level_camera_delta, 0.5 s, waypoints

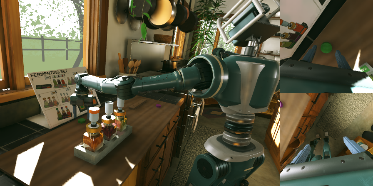R 518 222 1172, 0 100 0, 90 0 43, 110. L -275 429 893, 1 100 0, 100 -1 6, 62. Base. Camera 476, 3 28 96, 99 -11 0

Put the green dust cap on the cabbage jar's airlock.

R500500500 L500520501501500501467
